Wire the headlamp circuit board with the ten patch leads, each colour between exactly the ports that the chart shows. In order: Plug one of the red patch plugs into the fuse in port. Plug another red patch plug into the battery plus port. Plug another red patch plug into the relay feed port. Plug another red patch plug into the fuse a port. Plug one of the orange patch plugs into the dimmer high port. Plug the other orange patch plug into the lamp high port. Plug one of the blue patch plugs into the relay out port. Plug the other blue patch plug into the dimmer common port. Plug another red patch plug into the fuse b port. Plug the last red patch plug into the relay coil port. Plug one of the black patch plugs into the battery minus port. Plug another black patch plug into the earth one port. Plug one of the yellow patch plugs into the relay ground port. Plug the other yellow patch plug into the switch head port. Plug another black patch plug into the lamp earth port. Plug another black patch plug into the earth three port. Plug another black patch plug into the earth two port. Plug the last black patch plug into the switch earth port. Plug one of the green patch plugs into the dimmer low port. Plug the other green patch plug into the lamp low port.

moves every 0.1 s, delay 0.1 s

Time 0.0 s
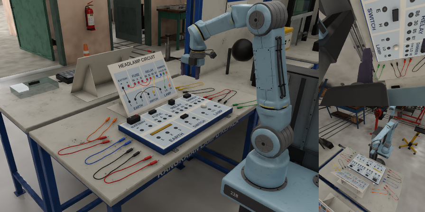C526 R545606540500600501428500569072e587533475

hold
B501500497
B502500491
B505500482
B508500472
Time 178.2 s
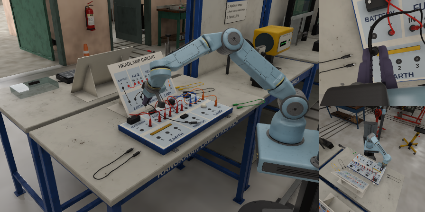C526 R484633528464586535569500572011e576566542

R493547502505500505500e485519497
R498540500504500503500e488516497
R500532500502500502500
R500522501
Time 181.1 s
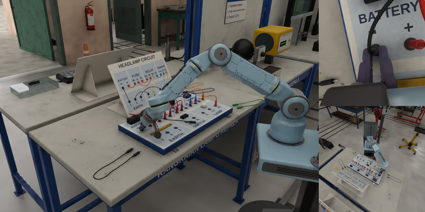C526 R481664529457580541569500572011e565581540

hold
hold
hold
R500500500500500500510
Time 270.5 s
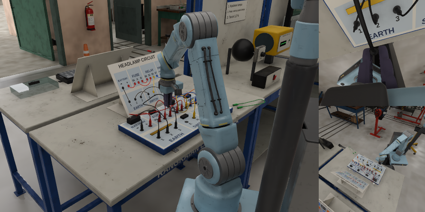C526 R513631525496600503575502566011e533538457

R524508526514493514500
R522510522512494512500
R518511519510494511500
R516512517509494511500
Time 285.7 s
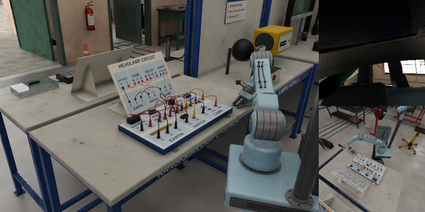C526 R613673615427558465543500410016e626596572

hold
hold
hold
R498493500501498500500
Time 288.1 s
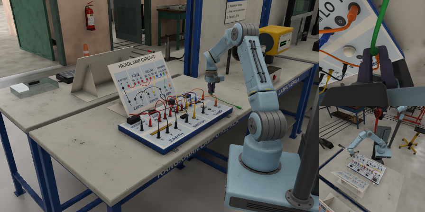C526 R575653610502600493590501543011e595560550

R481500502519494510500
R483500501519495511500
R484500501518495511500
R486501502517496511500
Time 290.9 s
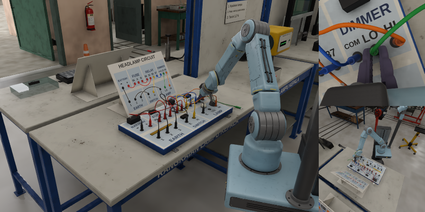C526 R560664611466581548582501557011e605557548

R501504501
R501501501
hold
hold
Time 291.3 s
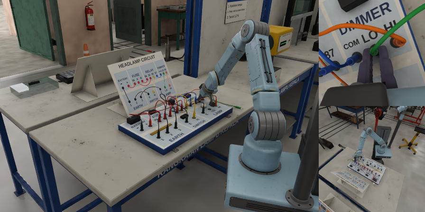C526 R560665611466582547582502557011e605558549

R501500500500500499510
R501500500500500499507
hold
hold
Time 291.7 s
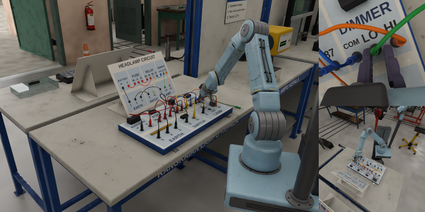C526 R560665611467582547582501557018e604557548

R500499500
R500497498
R502489495
R505479493
R512468491499498500500
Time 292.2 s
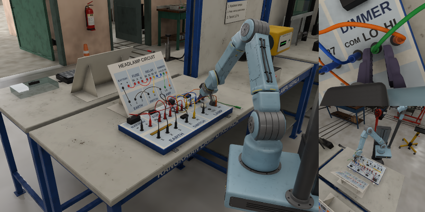C526 R560662610467582547582501557018e605556546

R520458491497494498500
R526458491494492496500
R528465494492491493500e524487477
R529476498489491491500e512493486
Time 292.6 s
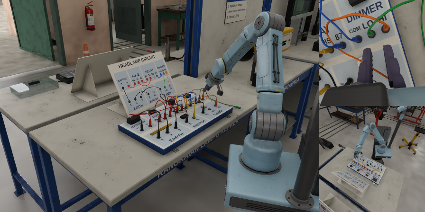C526 R568646606467585541579501562018e616547535

R528485500487492489500e504499497
R528492501485493486505
R527498501484493484500
R526503501482494482500
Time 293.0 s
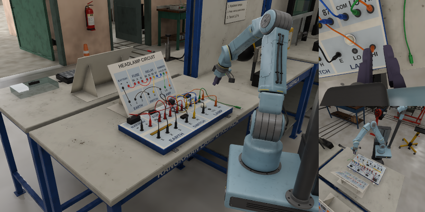C526 R581638605479596521571500570018e618546532

R526506502481495480500
R524509502481496479500
R524512502480496477500
R523515501480496477500
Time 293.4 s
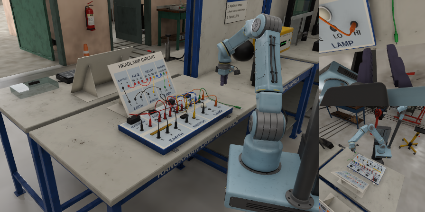C526 R592640606507600493566501575023e612552542

R521519501480497476500
R519522501480498476500
R517526502480498475500
R515530501482498477500
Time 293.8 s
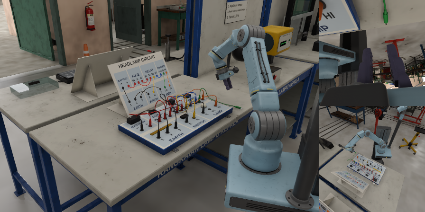C526 R602647607540585466564501577023e602565556

R512534500484498480500
R508534500488499485500e483543523
R504530501
R502520500
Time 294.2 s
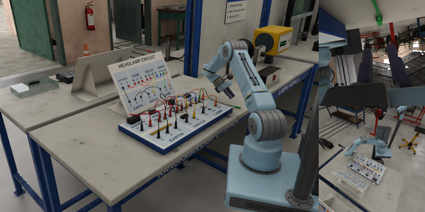C526 R607661607562560450563500578023e591585568

R501509499
hold
R500500500
hold
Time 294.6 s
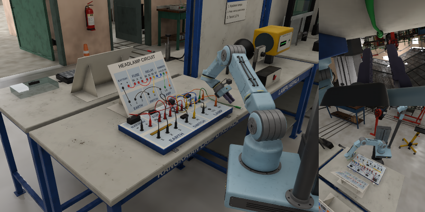C526 R608666607563559449563500578023e591588570

R503501498
R510503495
R515506492500499500500
R516507491
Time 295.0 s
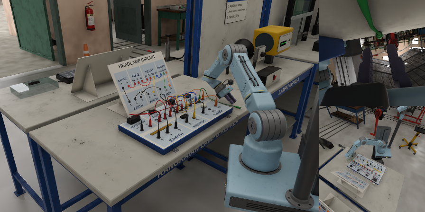C526 R610667606563559450563500578023e592588570

R513509492
R510510494
R506510496
R503507499
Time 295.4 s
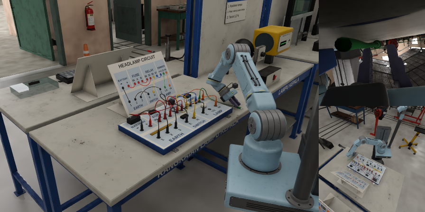C526 R616671603563559450562500578023e596587570

R501505500
hold
hold
R500501500500500500477
hold
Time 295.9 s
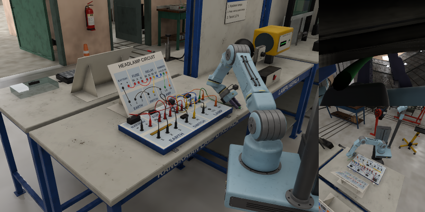C526 R616672603564559450562500578023e596588570

hold
hold
hold
hold
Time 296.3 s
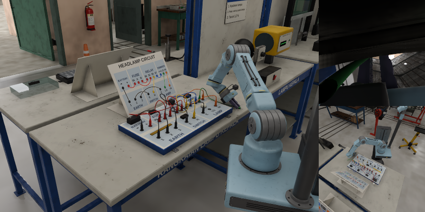C526 R616672603564559450562499579011e596588570

hold
hold
R499488499
R499473499
R496458499503499503500e505468483
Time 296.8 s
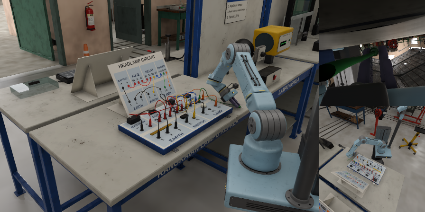C526 R616669603563559450562500578010e596587570

R493448499505498507500
R488445496509497513500
R482448494512496517500
R477455492514495520500
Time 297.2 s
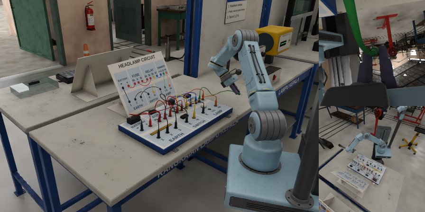C526 R612647601556572459559500581010e599569559

R473464491515495522500
R472474490515496523500
R471481490515496525500
R470489490514495525500
